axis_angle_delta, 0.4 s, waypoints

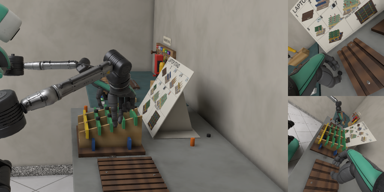R 495 -306 159, 0 0 -100, 35 94 0, 22, tips 15 28 124, 24 65 126, 6 65 125, -10 40 66, -21 39 60. L 591 343 27, 0 -1 -100, -99 10 0, 22, tips 15 -29 124, 24 -66 125, 6 -65 125, -10 -40 66, -21 -39 59. Base. Camera 227 -1507 531, 28 93 -23, 96 -28 3

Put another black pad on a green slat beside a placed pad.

right position: 0.0 0.0 0.0; thumb: 0.0 0.0 0.0; index: -0.1 0.1 0.0; middle: 0.0 0.0 0.0; ring: 0.0 0.0 -0.1; little: 0.0 0.0 0.0
left position: 0.1 0.1 -1.7; rotation: 0.27 -0.68 0.68 0.7; gripper: 1.2; thumb: 0.0 -0.4 0.0; index: -0.1 0.7 0.0; middle: 0.0 0.4 0.0; ring: 0.0 -0.1 -0.1; little: 0.0 -0.1 0.0
base: 0.0 0.0 0.0
